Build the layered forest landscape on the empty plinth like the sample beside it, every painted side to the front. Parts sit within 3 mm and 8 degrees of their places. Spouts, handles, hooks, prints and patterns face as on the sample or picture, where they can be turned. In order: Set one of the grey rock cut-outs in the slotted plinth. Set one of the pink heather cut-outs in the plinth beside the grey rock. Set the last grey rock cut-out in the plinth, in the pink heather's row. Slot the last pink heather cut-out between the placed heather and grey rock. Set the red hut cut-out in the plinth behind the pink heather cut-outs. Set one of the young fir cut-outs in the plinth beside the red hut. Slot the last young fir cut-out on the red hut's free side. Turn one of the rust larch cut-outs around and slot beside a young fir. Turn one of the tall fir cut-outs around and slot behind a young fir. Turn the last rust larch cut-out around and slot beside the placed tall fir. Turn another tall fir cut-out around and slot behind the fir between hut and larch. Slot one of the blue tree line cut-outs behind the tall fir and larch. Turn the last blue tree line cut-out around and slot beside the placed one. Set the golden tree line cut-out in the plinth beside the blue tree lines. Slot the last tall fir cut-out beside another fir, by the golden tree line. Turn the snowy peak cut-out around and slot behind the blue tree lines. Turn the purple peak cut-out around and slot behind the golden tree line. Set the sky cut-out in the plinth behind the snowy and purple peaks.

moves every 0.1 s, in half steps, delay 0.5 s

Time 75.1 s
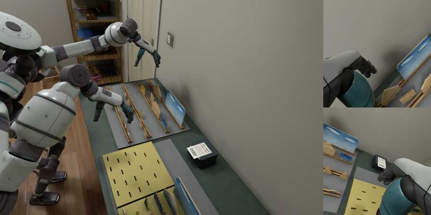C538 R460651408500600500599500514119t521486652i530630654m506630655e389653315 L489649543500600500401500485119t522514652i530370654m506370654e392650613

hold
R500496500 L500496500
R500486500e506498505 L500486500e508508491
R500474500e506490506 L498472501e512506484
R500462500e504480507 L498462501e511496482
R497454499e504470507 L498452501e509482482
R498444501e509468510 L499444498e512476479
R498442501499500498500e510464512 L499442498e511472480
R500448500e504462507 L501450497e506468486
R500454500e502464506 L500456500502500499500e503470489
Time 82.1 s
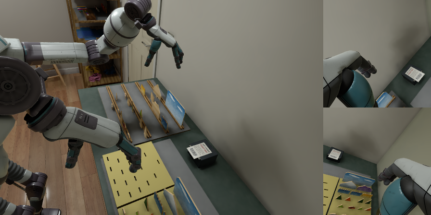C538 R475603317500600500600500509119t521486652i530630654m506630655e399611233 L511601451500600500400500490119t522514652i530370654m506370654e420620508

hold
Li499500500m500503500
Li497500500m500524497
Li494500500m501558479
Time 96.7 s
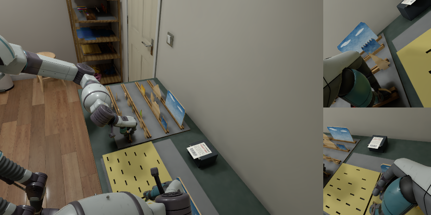C538 R508667333444576533578534553019t521538653i530578654m506578654e423579256 L471710443500598521417511445000t521451653i524430655m509446587e391663517

L474464445e565424488
L475484447m500499498e574400489
L474490450501498502500e572400484
L468494437e579400465
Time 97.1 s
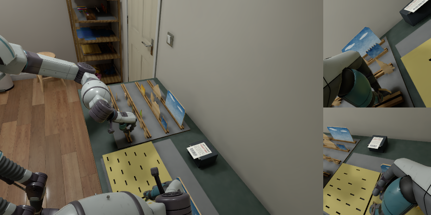C538 R508667333444576533578534553019t521538653i530578654m506578654e423579256 L471701441500598521417512445000t521451653i524430655m509446583e393661517

L457494417e590394440
R499500498 L449498405e595394416
L449500403e587408404
L454504412499498503500e572428402
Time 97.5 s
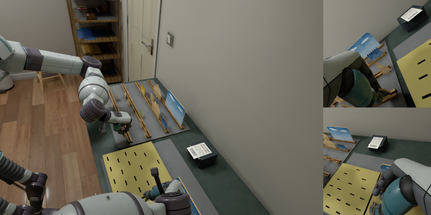C538 R508667333444576533577535553019t521538653i530578654m506578654e423579256 L465694431501598521417512446000t521451653i524430655m509445579e404649514

L465512434e552450419
L479522458e534464441
L490534482e520470458
L496538495e513476473
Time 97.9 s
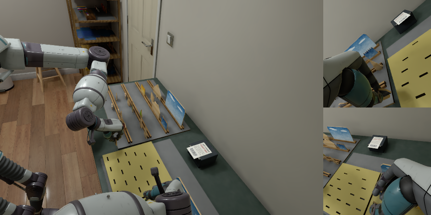C538 R508667333444576533577535553019t521538653i530578654m506578654e423579256 L456694415501598521417512445000t521451653i524430655m509445579e421629503

L499530498e509478481
L502518499e507482487
L500506500500500500500
hold
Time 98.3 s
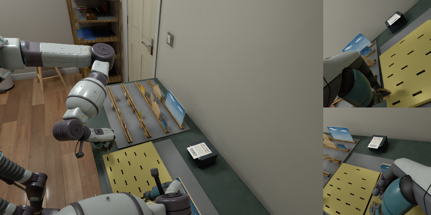C538 R508667333444576533577535553019t521538653i530578654m506578654e423579255 L450697403500598521418512444000t521451653i524430655m509445579e433617487

hold
hold
L499504498501498496500e506494486
L498508494504498492500e511488474
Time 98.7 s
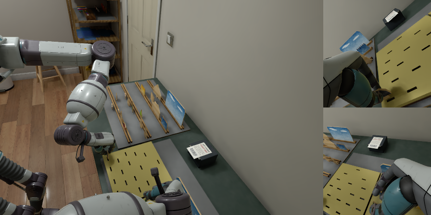C538 R508667333444576533578534553019t521538653i530578654m506578654e423579256 L450702402499598521418511444000t521451653i524430655m509445579e435612483

L498510492505498490500e514486464
L498510492503498491500e513486467
hold
L500502500501500497500
